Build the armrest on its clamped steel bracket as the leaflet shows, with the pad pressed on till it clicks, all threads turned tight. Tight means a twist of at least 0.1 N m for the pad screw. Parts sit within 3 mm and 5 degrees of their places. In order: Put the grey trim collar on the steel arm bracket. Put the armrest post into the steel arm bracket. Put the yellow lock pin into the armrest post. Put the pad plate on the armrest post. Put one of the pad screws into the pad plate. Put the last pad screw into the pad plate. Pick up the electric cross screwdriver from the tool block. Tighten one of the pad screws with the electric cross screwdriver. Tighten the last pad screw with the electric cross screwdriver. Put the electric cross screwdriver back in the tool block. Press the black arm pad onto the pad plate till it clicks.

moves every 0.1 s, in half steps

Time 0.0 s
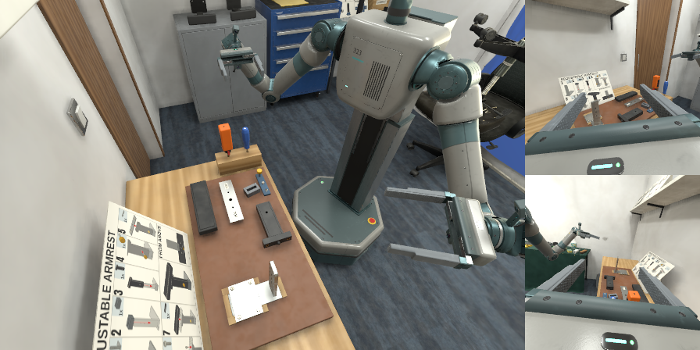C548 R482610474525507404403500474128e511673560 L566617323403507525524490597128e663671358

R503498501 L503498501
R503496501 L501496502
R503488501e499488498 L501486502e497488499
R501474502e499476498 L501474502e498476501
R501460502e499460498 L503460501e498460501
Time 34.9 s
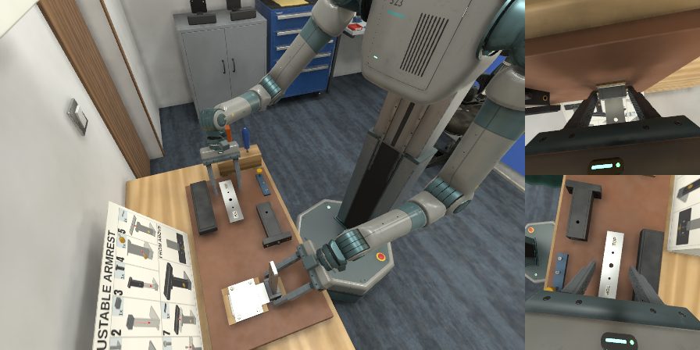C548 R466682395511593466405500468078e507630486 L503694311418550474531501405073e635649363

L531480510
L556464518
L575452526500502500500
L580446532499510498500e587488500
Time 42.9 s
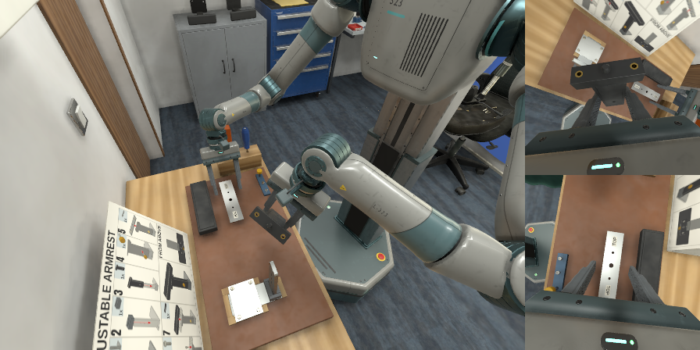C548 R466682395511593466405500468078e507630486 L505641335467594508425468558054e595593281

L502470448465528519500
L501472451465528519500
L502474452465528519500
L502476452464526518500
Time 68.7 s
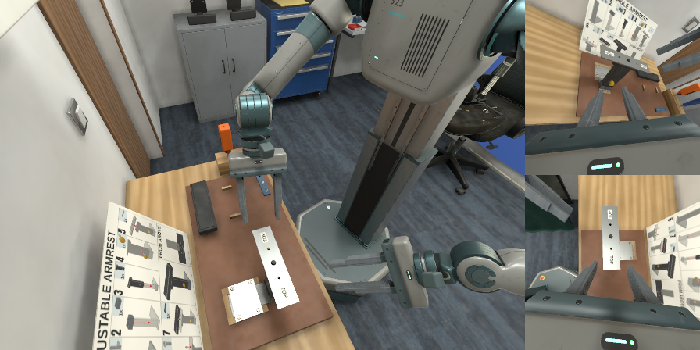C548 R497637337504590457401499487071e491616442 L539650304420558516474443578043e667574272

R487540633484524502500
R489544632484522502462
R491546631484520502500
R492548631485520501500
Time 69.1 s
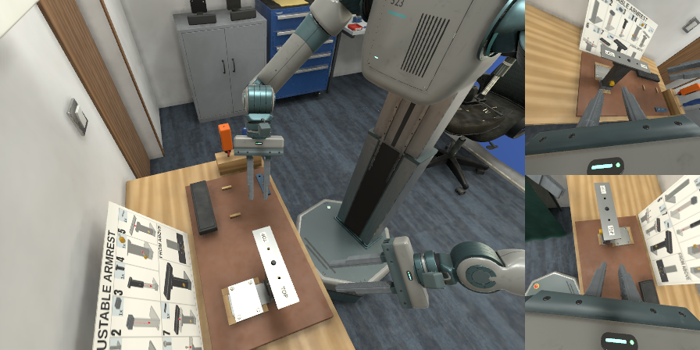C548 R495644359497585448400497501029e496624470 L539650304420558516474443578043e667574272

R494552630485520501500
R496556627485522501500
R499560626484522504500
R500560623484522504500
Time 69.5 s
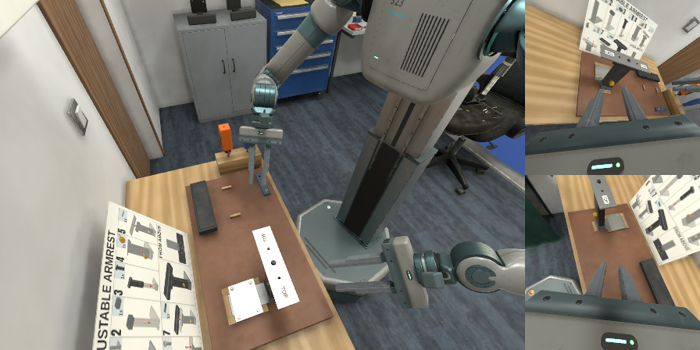C548 R494654380490581442401497513029e506626499 L539650304420558516474443578043e667574272

R502564623484522504500
R505568619484522504500
R509572618482524502500
R513578612482526502500
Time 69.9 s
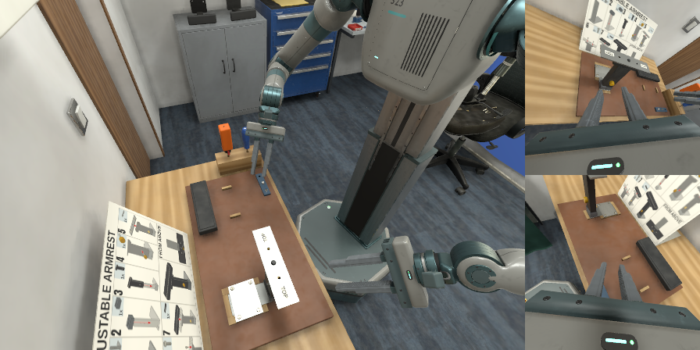C548 R494663397482576437403497524029e522622525 L539650304420558516474443578043e667574272

R519584604480526503500e642482597
R523584587482524504500e660502565
R525578569485522506500e665518533
R522562549489516504500e641522508
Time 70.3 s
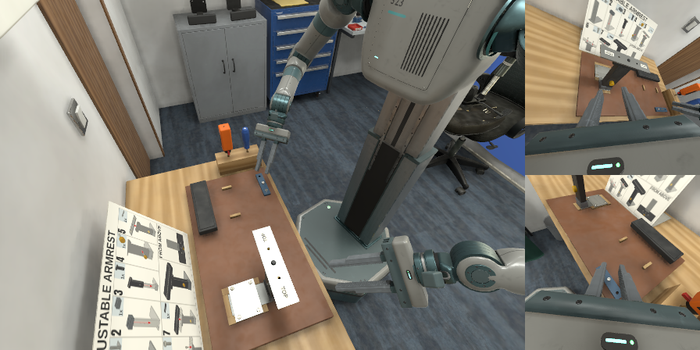C548 R497677413472568433407500538029e546620539 L539650304420558516474443578043e667574272

R515542531494510502500e599520496
R507522514
hold
R501502502
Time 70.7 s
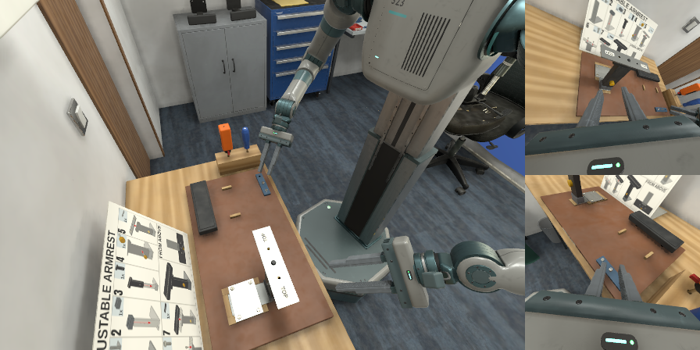C548 R499684418468566432410500543029e558622538 L539650304420558516474443578043e666574272

hold
hold
hold
hold
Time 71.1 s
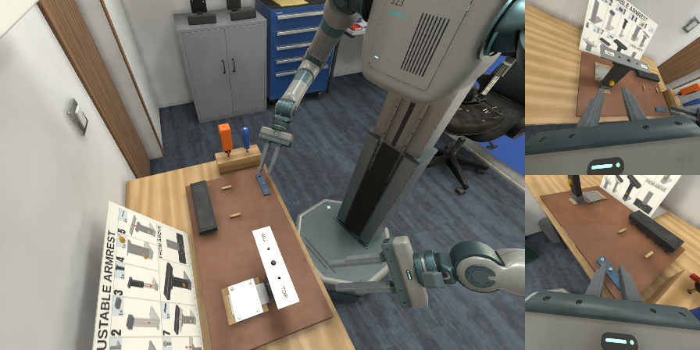C548 R499684418468566432410500543029e558622538 L539650304420558516474443578043e667574272

R502500499
hold
hold
hold
R499504498
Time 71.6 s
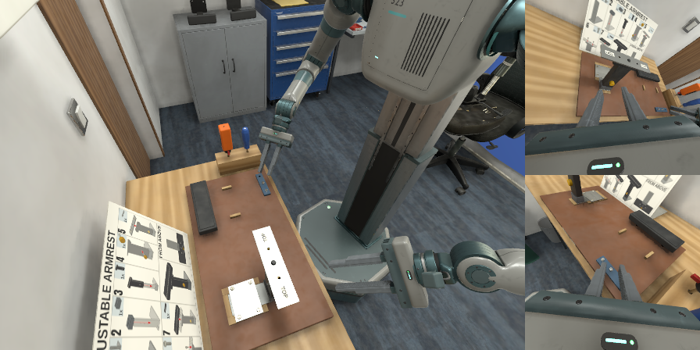C548 R499684418468566432410500543029e558623538 L539650304420558516474443578043e667574272

R497512492e513514483
R493522486e521526469
R491530480e527534458
R490532478e523534458
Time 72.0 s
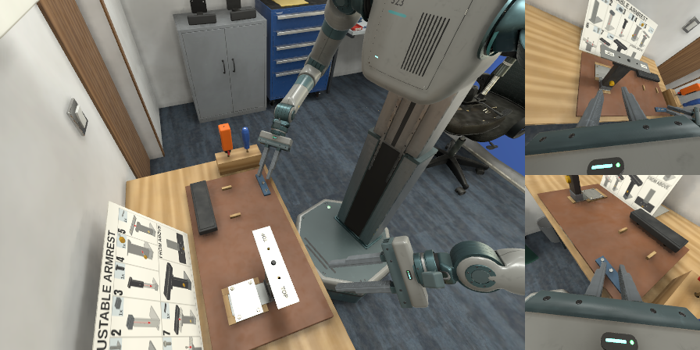C548 R498687416468566432410500543029e561626534 L539650304420558516474443578043e667574272

R491530480e518530462
R493522488e517522470
R495514493e515516477
R499508498e517512483
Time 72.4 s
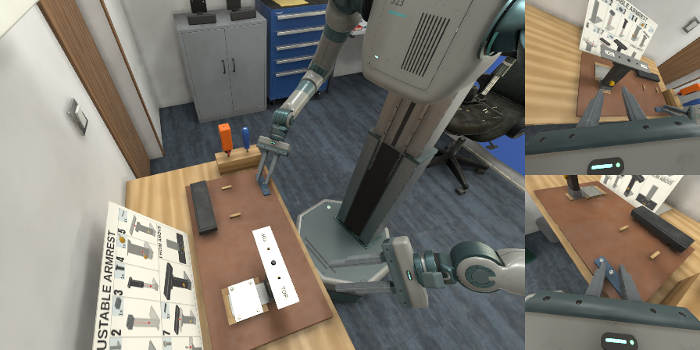C548 R497691412468566432410500543029e564630528 L539650304420558516474443578043e667574272

Re517510487
hold
hold
hold
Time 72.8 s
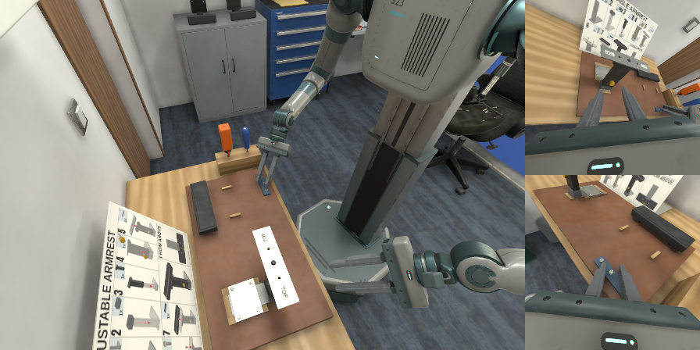C548 R497692412468566432410500543029e566631527 L539650304420558516474443578043e667574272

R501500502500500500471
hold
hold
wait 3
R501492502
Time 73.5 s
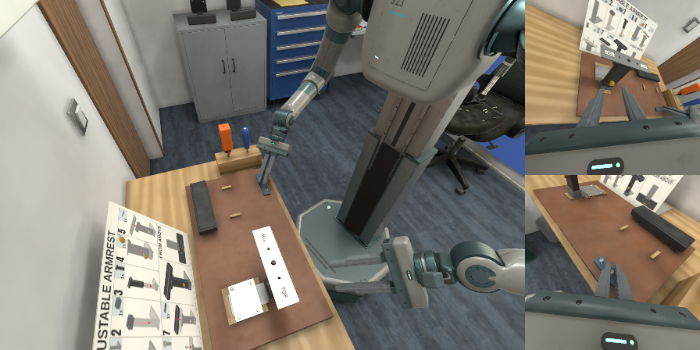C548 R497692412467566432410500543010e566631527 L539650304420558516474443578043e667574272

R500480500
R496458495
R491434488
R484412474
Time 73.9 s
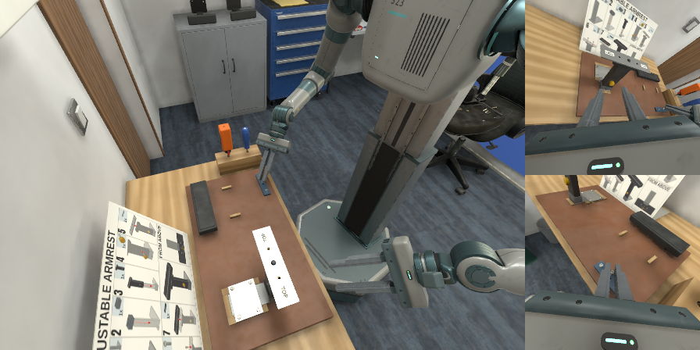C548 R496687412468566432410500543010e566631527 L539650304420558516474443578043e667574272

R478396457498496501500
R479390437498492501500e435522458
R481392420500488500500e417526443
R489398406500484500500e407530426
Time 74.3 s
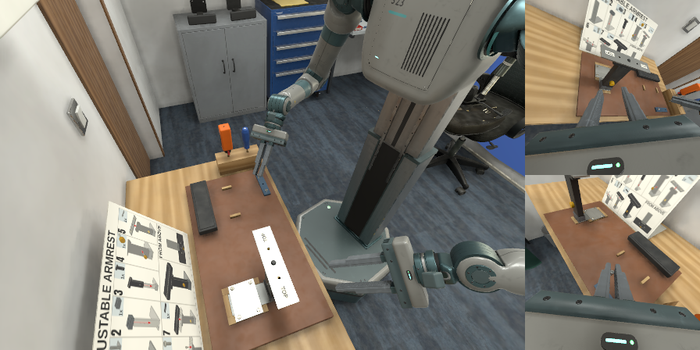C548 R493670402470566431408500540010e558634521 L539650304420558516474443578043e667574272

R492404396500482500500e403532410
R500412389500482500500e406532396
R504420383500482500500
R508428378500482500500
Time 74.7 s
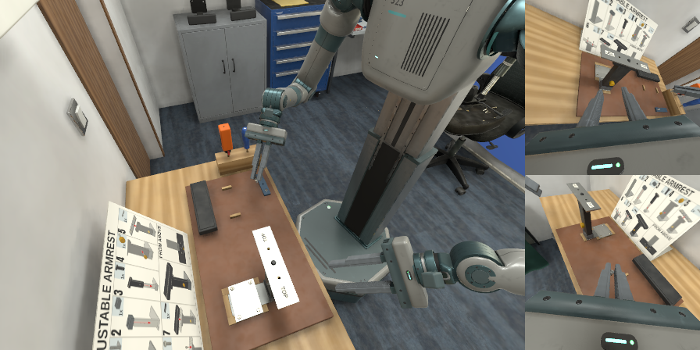C548 R492654382477566428405499530010e543640504 L539650304420558516474443578043e667574272

R511434373497482499500
R513440372497482499500
R515446371500482500500
R518450370500482500500
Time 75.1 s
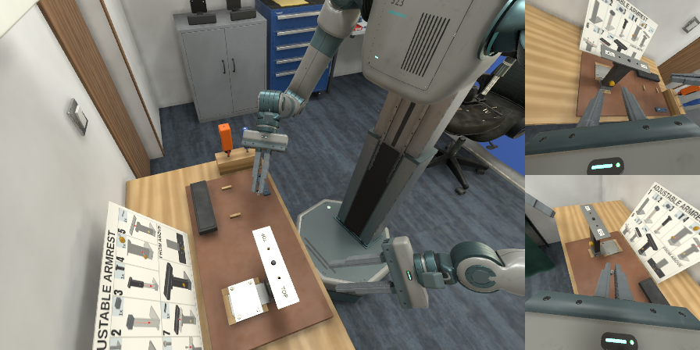C548 R494644360485566426402500520010e531642482 L539650304420558516474443578043e667574272

R521454366500482500500
R523460366500482500500
R525464365498482501500
R527472364500480500500
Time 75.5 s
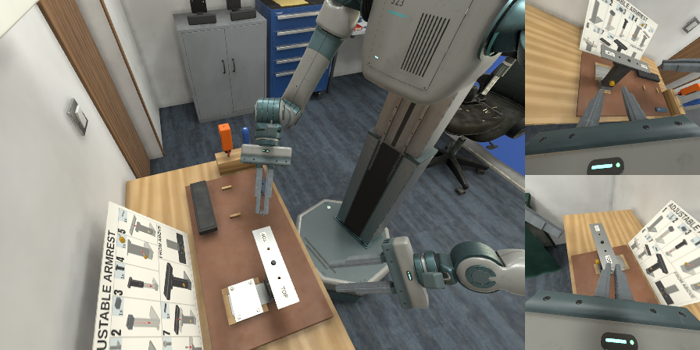C548 R497639340491566425401500511010e523640460 L539650304420558516474443578043e667574272

R528476366498480501500e477470374
R530482366498478501500e482466377
R532490367498478501500
R533504375500478500500
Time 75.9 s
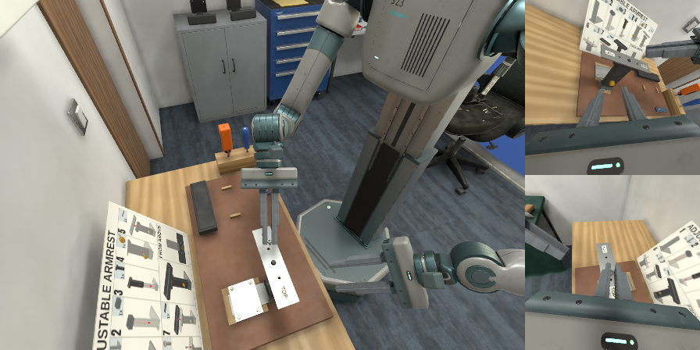C548 R502636317500566425400500499010e520635439 L539650304420558516474443578043e667574272

R534516390500480500500
R526526420500486500500
R520528450497492499500
R511522477
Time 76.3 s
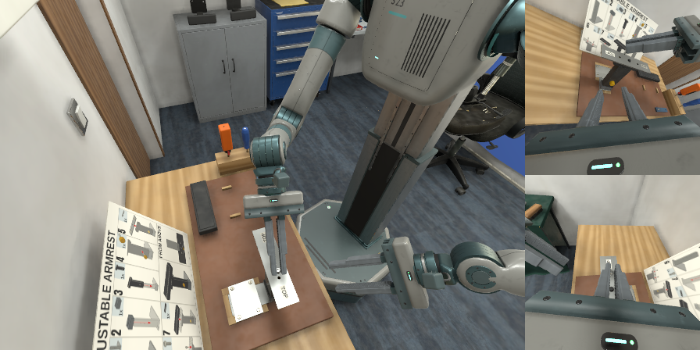C548 R507640301508566425401500489010e519630428 L539650304420558516474443578043e667574272

R504516494
hold
hold
hold
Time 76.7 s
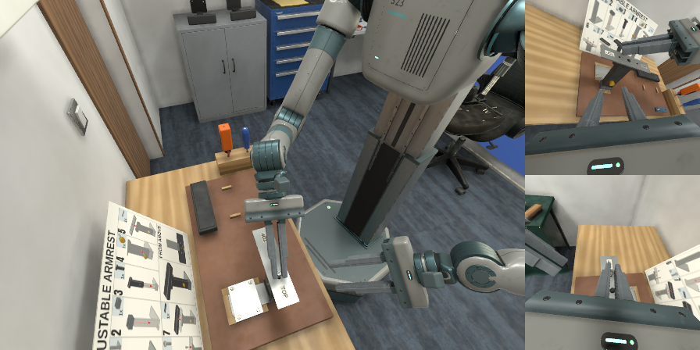C548 R507642300508565425401500489010e520630427 L539650304420558516474443578043e667574272

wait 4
R499496504
hold
R499496504
hold
hold
hold
R501500502502500499500
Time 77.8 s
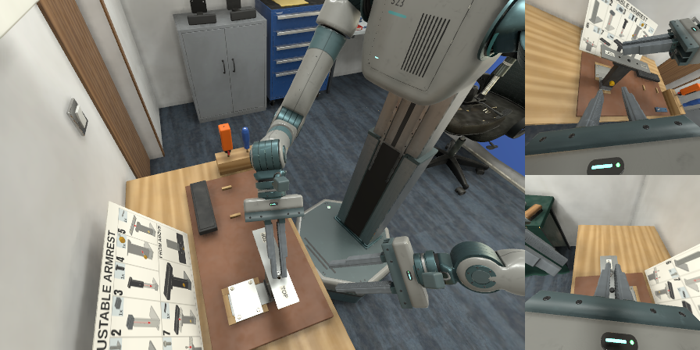C548 R507641300508565425401500489010e520630428 L539650304420558516474443578043e667574272

R501504502504500499500
R503506501506500498500
R503508501
R503510501
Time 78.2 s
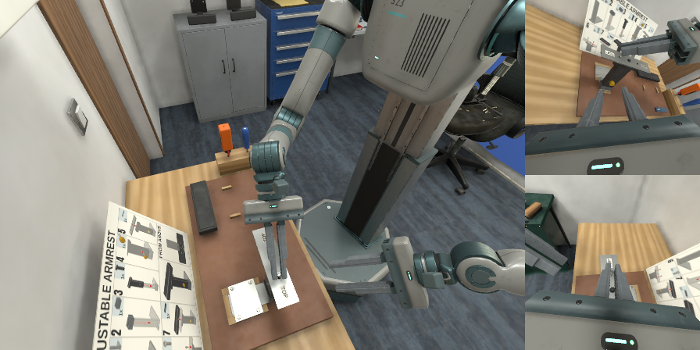C548 R507643300509567427401501489010e519630427 L539650304420558516474443578043e667574272

R501510502
R501510504
R499510504
R501508504
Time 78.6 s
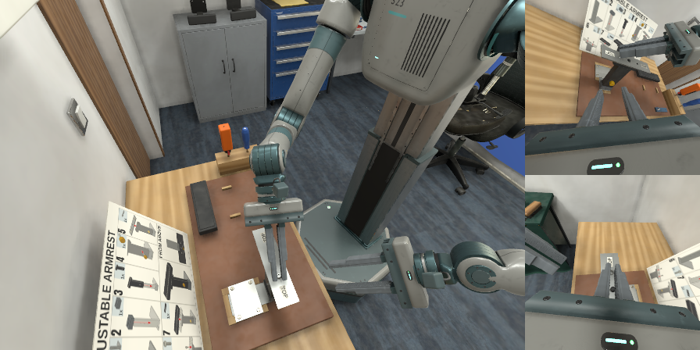C548 R507645300509567427401501489010e520630427 L539650304420558516474443578043e667574272

hold
R501502504
hold
hold
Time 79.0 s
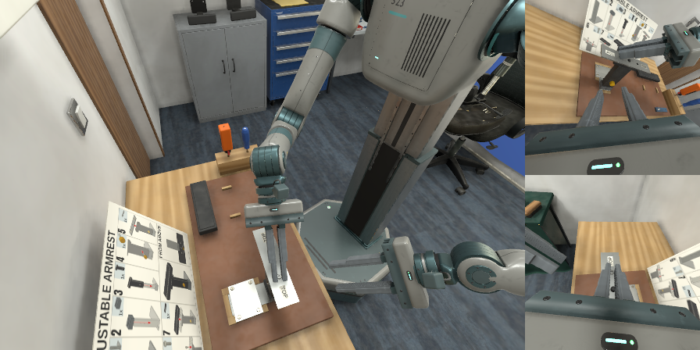C548 R508646300509567427401501489010e520630427 L540650304420558516474443578043e667574272

R499498503499500498516
hold
hold
hold
R501490504
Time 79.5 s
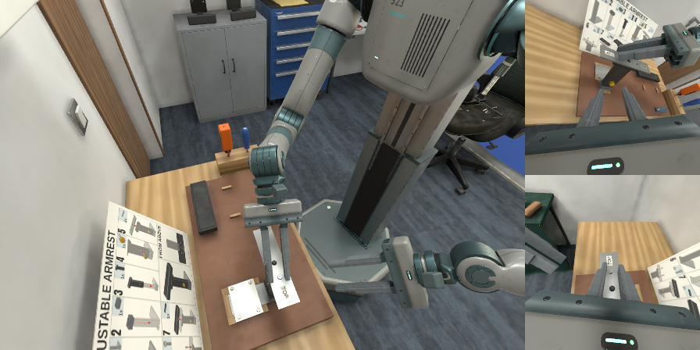C548 R507646300509567426401502489026e520630427 L539650304420558516474443578043e667574272

R500482506
R494468519501502502500e496498499
R487456539501506502500e493502511
R479454570500510500500e494512536
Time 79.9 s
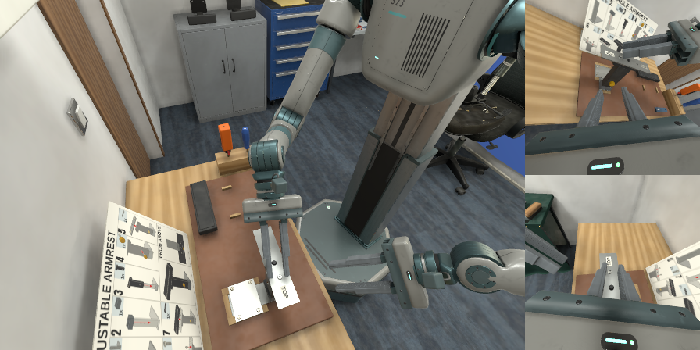C548 R506642302508567426400502490026e519630428 L539650304420558516474443577043e667574272

R473464601500516500500
R470480626500520500503
R473498640498522501500
R476512645498522501500e523540621
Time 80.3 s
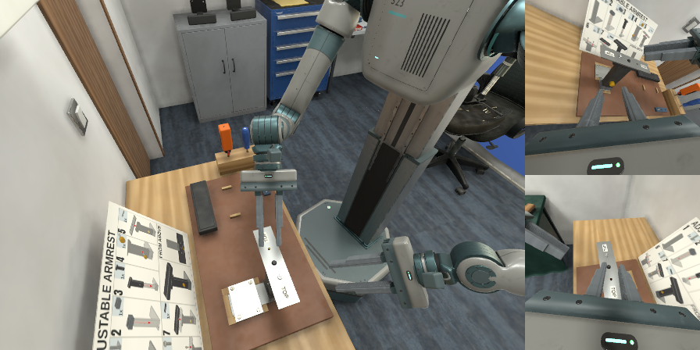C548 R502637320501567426400501500029e519635441 L539650304420558516474443578043e667574272

R480524648498520501500e532538629
R485532646500518500500e538532633
R487540645501518502500e542526638
R489544645501516502500e545520641
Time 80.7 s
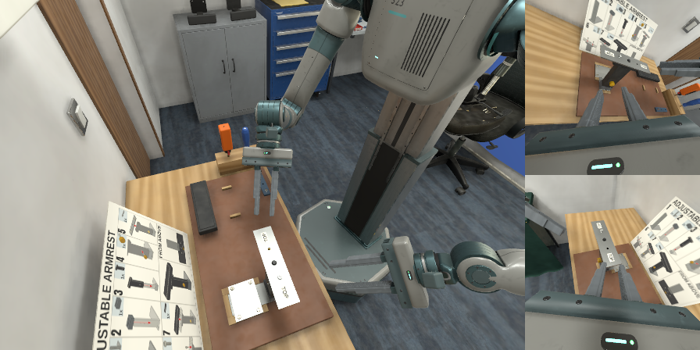C548 R499642344492566426401501512029e525641463 L539650304420558516474443578043e667574272

R491550644501516502500
R492552641500516500500
R495556638500516500500
R497560637500518500500
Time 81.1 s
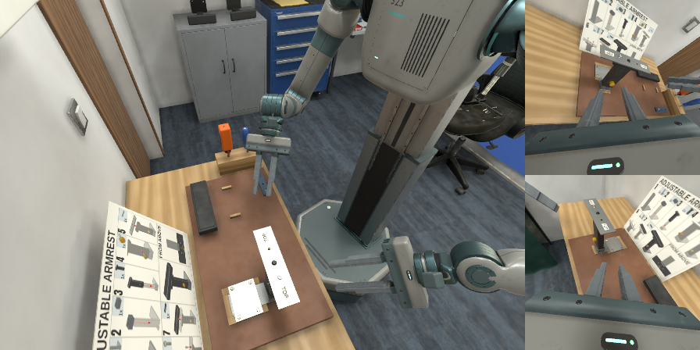C548 R497649364486567427402501520029e534643488 L539650304420558516474443578043e667574272

R500566634498518501500
R503572631499518503500
R506578628499518503500
R512584621501520502500
